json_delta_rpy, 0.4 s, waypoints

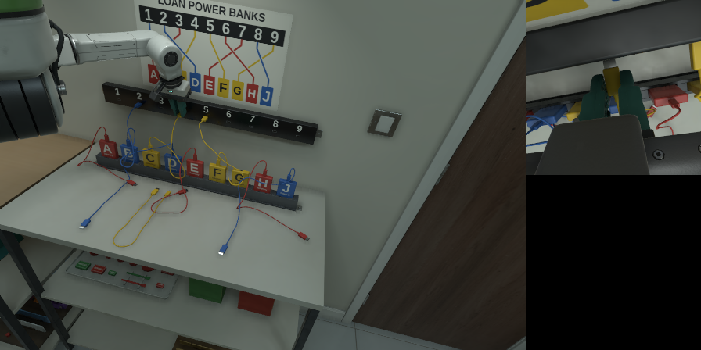R 929 56 1112, 35 0 -94, 0 -100 0, 15. Base. Camera 53 -379 1549, 81 10 -58, 21 -97 13

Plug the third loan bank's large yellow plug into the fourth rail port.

{"arm": {"position": {"x": 15.1, "y": 0.8, "z": 0.1}, "rotation": {"roll": -0.2, "pitch": -0.2, "yaw": 0.0}, "grip": 0.00}, "base": {"forward": -0.3, "left": 0.0, "turn_left": 0.0}}
